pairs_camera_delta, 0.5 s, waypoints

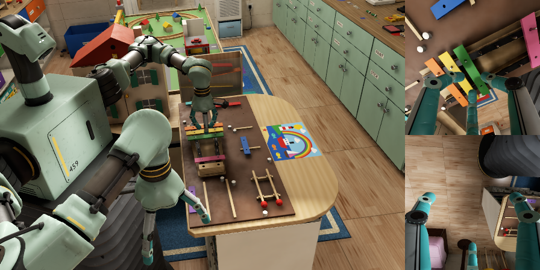R -75 187 713, 7 81 59, 35 -57 74, 142, tips 0 -82 147, 71 41 147, -71 41 147. L 11 -30 1357, 8 82 56, 12 55 -83, 36, tips 0 26 147, 22 -13 146, -22 -13 146. Base. Camera 863, -7 -81 -59

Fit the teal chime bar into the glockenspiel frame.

R: position x=+0 y=+0 z=+0 | L: position x=-21 y=-131 z=+182 rotation rx=+1.3 ry=-1.0 rz=-0.5 grip=+1 thumb thumb_x=+0 thumb_y=+0 thumb_z=-1 index index_x=+0 index_y=+0 index_z=+0 middle middle_x=+0 middle_y=+0 middle_z=+0 | base forward=+0 left=+0 turn_left=+0.0
